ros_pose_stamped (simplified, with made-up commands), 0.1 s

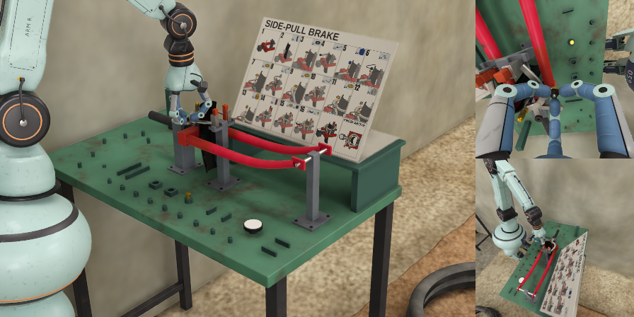R 303 -205 185, 3 0 -100, -57 82 -2, 15, tips 0 -15 133, 14 8 133, -14 8 133. Base. Camera -977 -1106 826, 78 46 -43, 50 -87 -3
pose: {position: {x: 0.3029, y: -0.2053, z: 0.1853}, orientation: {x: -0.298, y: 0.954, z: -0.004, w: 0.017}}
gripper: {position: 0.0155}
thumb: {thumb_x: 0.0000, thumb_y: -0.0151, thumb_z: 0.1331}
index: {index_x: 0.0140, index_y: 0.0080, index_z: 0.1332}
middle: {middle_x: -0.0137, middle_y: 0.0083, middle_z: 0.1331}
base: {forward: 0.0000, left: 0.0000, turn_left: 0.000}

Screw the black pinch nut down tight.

pose: {position: {x: 0.3028, y: -0.2055, z: 0.1851}, orientation: {x: -0.298, y: 0.955, z: -0.004, w: 0.017}}
gripper: {position: 0.0048}
thumb: {thumb_x: 0.0000, thumb_y: -0.0091, thumb_z: 0.1321}
index: {index_x: 0.0098, index_y: 0.0052, index_z: 0.1330}
middle: {middle_x: -0.0097, middle_y: 0.0055, middle_z: 0.1329}
base: {forward: -0.0001, left: 0.0000, turn_left: 0.000}
